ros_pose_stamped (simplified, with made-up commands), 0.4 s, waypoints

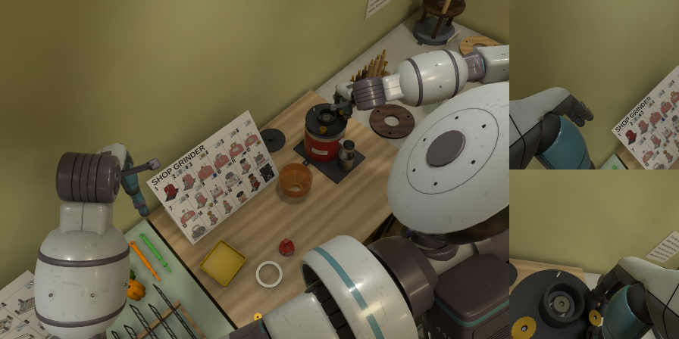R 648 -228 211, 3 -4 -100, 94 -35 4, 20, tips 16 39 151, 33 79 153, 9 81 154. L 517 480 509, 0 0 -100, -100 0 0, 119, tips 21 14 152, 30 -130 154, 6 -130 154. Base. Camera -4 361 1208, 51 -18 -85, -45 -89 -9
right_pose: {position: {x: 0.6481, y: -0.2278, z: 0.2106}, orientation: {x: 0.821, y: 0.570, z: 0.001, w: 0.023}}
right_gripper: {position: 0.0203}
right_thumb: {thumb_x: 0.0160, thumb_y: 0.0393, thumb_z: 0.1512}
right_index: {index_x: 0.0332, index_y: 0.0790, index_z: 0.1532}
right_middle: {middle_x: 0.0087, middle_y: 0.0810, middle_z: 0.1538}
left_pose: {position: {x: 0.5170, y: 0.4797, z: 0.5093}, orientation: {x: 0.707, y: -0.707, z: 0.001, w: 0.001}}
left_gripper: {position: 0.1190}
left_thumb: {thumb_x: 0.0214, thumb_y: 0.0135, thumb_z: 0.1519}
left_index: {index_x: 0.0299, index_y: -0.1296, index_z: 0.1536}
left_middle: {middle_x: 0.0057, middle_y: -0.1301, middle_z: 0.1545}
base: {forward: 0.0000, left: 0.0000, turn_left: 0.000}

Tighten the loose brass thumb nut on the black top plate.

right_pose: {position: {x: 0.6483, y: -0.2279, z: 0.2109}, orientation: {x: 0.766, y: 0.643, z: 0.007, w: 0.022}}
right_gripper: {position: 0.0193}
right_thumb: {thumb_x: 0.0210, thumb_y: 0.0397, thumb_z: 0.1537}
right_index: {index_x: 0.0332, index_y: 0.0838, index_z: 0.1548}
right_middle: {middle_x: 0.0087, middle_y: 0.0754, middle_z: 0.1547}
left_pose: {position: {x: 0.5173, y: 0.4796, z: 0.5092}, orientation: {x: 0.707, y: -0.707, z: 0.000, w: 0.001}}
base: {forward: 0.0001, left: 0.0001, turn_left: 0.000}
